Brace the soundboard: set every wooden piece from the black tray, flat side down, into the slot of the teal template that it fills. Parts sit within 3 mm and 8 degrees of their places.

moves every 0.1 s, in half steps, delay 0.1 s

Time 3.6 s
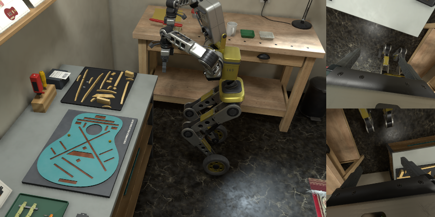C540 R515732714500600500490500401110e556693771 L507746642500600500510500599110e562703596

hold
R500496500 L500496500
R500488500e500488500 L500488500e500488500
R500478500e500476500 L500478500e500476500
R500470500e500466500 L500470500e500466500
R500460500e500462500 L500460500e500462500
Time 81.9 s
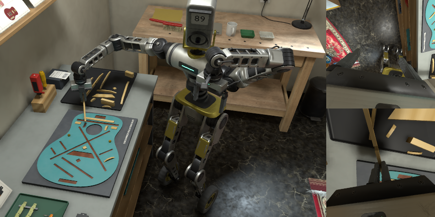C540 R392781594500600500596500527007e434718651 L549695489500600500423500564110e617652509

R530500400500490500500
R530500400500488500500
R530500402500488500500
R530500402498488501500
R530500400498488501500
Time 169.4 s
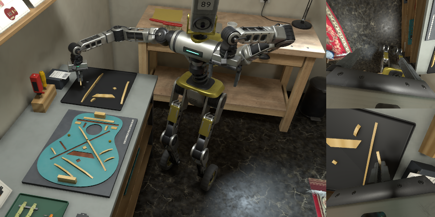C540 R379775637500600500405500469006e435717684 L569695532500600500415500552110e634652562

R532500412500476500500
R532502412500476500500
R529500420499478498500
R517500450
R507500484500496500500
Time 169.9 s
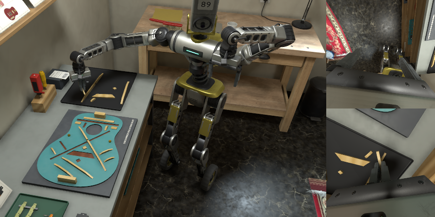C540 R387775616500600500413500451006e433724671 L569695532500600500415500552110e634652562

hold
hold
B500500501
B500500509
B500500523
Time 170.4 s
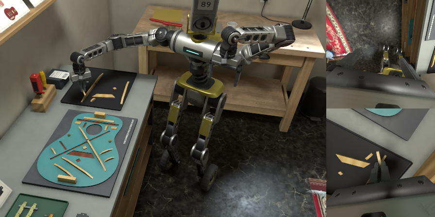C540 R387775614500600500414500450006e432724670 L570695533500600500414500551110e635652563

R499500498 L502500499 B500500538
R501500497 B500500551
R501500497 L503500501 B500500561
L503500501 B500500567
B500500568
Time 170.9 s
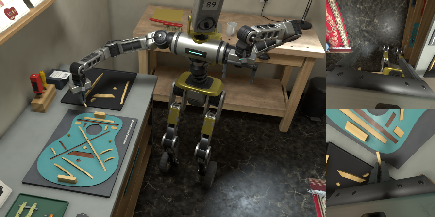C540 R396775580500600500425500433006e429724644 L592695538500600500406500533110e649653580

B500500566
B500500559
B500500548
B500500535
L497500499 B500500520
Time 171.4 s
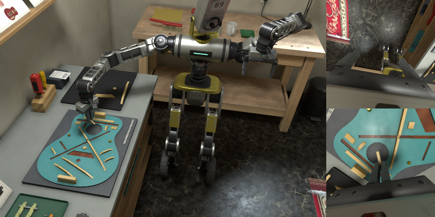C540 R412775548500600500441500419006e431724618 L613695547500600500401500513110e660653600

R499500503 B502500506
L497500499 B508500499
B518500499
R499502498 B529500500
B538500500
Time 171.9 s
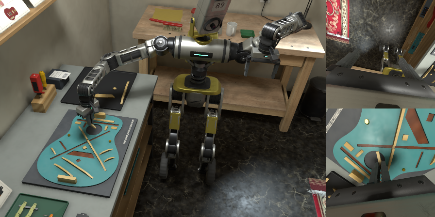C540 R411775540500600500442500419006e430724610 L612695540500600500401500512110e659652594

B546500500
B553500500
B559500500
B563500500
B565500500
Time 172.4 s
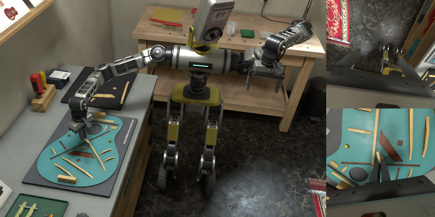C540 R408775510500600500441500419006e426724580 L609695510500600500401500512110e655652564

B566500500
B565500500
B563500500
B560500499
B555500499
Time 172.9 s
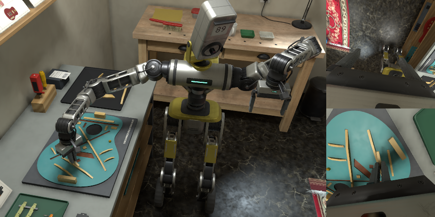C540 R403775475500600500441500419006e422724544 L604695474500600500401500512110e651652528

B549500500
B541500500
B532500500
B523500500
B513500500
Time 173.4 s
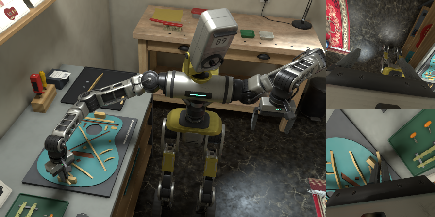C540 R401775454500600500441500419006e419724523 L601695453500600500401500512110e648652507

B504500498
B500500491
B499500480
R498500501 L497500499 B500500467
B500500456
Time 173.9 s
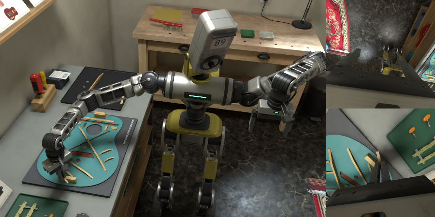C540 R395775462500600500437500423006e418724530 L596695449500600500402500518110e646652500

B501500447
R499500503 B501500439
B500500432
L497500499 B500500428
B500500425
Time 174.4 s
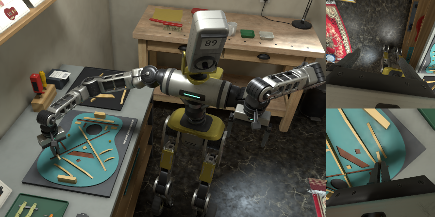C540 R379775501500600500420500440006e418724562 L571695440500600500409500541110e631652477

R500502500 B500500425
B500500427
B500500430
B500500435
B500500443
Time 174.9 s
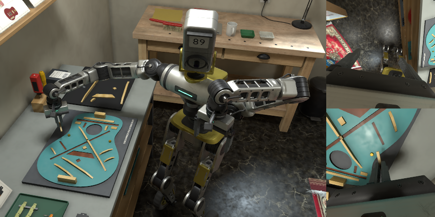C540 R374775548500600500407500464006e427724596 L541695437500600500424500565110e609652457

L502500499 B500500453
B500500463
R499498498 L502500499 B500500473
B500500485
R500500496 L502500499
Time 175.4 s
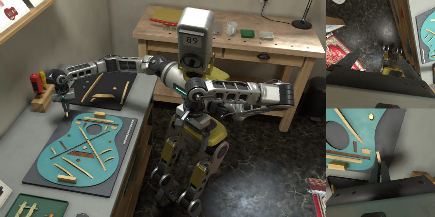C540 R375775570500600500403500477006e435724611 L527695439500600500433500574110e598652449

hold
hold
hold
hold
R502506471500492500500
R505514440500482500500
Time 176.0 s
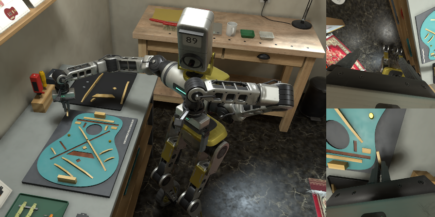C540 R375775569500600500403500476006e434725609 L528695439500600500432500574110e598652449

R506520416500476500500
R507522403500476500500
R509518396500476500500
R508514394499474503500
R507514396498474505500
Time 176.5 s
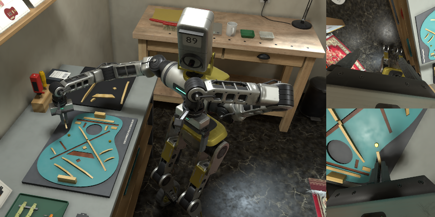C540 R377780544500600500411500455006e430730590 L528695439500600500432500574110e598652449

R507518403497476508500
R503524419497480510500
R503530441497482508500
R500530468498490505500
R501526491499498503500
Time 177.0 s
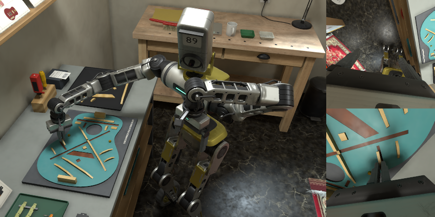C540 R378787522494600497422494438006e430733577 L528695439500600500432500574110e598652449

R500514500
hold
R500500500
hold
hold
R500504500
